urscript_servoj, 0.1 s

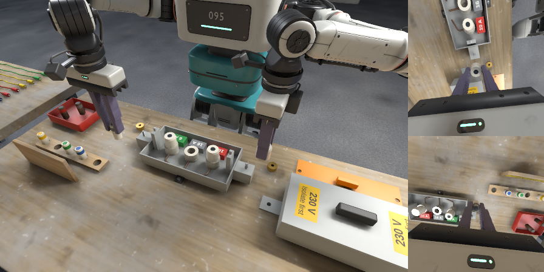R joints 106 24 -97 80 -76 93 -127, 519 -118 147, 0 -1 -100, 4 -100 1, 20. L joints 94 55 -80 112 -83 102 148, 415 248 134, 0 0 -100, -100 0 0, 34. Torso joints 337. Base. Camera 807 294 521, -65 -34 -68, -45 89 -2
servoj([1.8494, 0.4226, -1.6917, 1.3930, -1.3277, 1.6168, -2.2202]) # right
rq_move(215) # right
servoj([1.6443, 0.9648, -1.3923, 1.9557, -1.4421, 1.7796, 2.5759]) # left
rq_move(187) # left
set_torso([0.337])
set_base([0.000, 0.000, 0.0000])

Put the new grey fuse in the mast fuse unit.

servoj([1.8562, 0.3303, -1.6741, 1.4563, -1.3024, 1.5956, -2.0654]) # right
rq_move(226) # right
servoj([1.6439, 0.9657, -1.3921, 1.9567, -1.4426, 1.7784, 2.5760]) # left
rq_move(206) # left
set_base([0.000, 0.000, 0.0003])
